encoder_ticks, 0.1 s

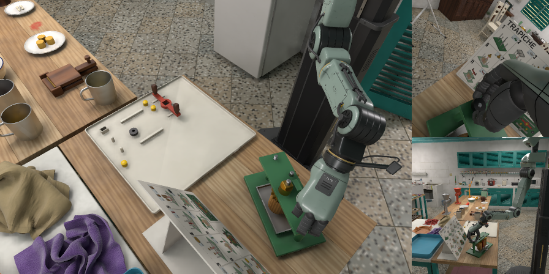R joints -48 16 86 -19 -70 32, 519 422 148, 0 0 -100, 95 30 0, 20, tips 14 36 147, 31 74 149, 8 78 150, -13 49 73. Torso joints 826. Base. Camera 885 490 823, -36 -50 -79, -81 58 0
1501,2231,3031,1833,1249,2412,20,14,36,147,31,74,149,8,78,150,-13,49,73,826,0,0,2048

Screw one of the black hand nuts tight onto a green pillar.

1468,2257,2994,1738,1185,2597,3,25,73,132,28,58,143,7,58,141,-13,50,70,827,0,0,2048
